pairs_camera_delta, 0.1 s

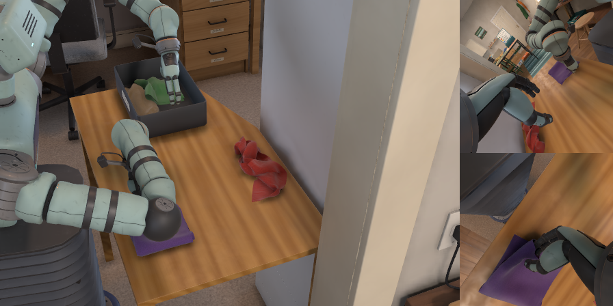R -229 146 1474, 18 97 -15, -6 16 98, 19, tips 13 24 104, 18 55 105, 3 56 105. L -156 -153 1547, 3 83 56, -30 -52 80, 49, tips 12 -9 105, 18 -70 105, 4 -70 105. Base. Camera 1877, 0 -78 -63

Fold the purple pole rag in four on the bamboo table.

R: position x=+0 y=+1 z=+1 grip=-9 thumb thumb_x=+0 thumb_y=+4 thumb_z=-1 index index_x=+0 index_y=-4 index_z=-1 middle middle_x=+0 middle_y=-3 middle_z=-1 | L: position x=+0 y=+0 z=+0 grip=+1 thumb thumb_x=+0 thumb_y=-1 thumb_z=+0 index index_x=+0 index_y=+0 index_z=+0 middle middle_x=+0 middle_y=+0 middle_z=+0 | base forward=+0 left=+0 turn_left=+0.0
